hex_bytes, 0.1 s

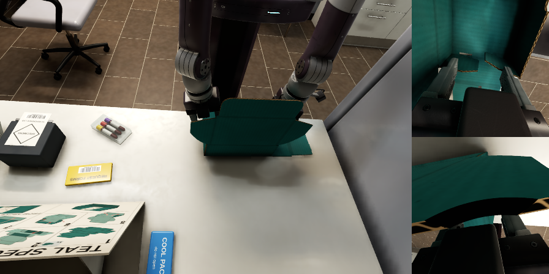R 58 521 408, 25 97 1, -97 25 -5, 60. L 271 526 413, -7 100 -2, -1 2 100, 74. Base. Camera 607, 8 83 56, 99 -10 0

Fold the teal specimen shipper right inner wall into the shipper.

8097E882970F8468045B7800800800800800800347800800800
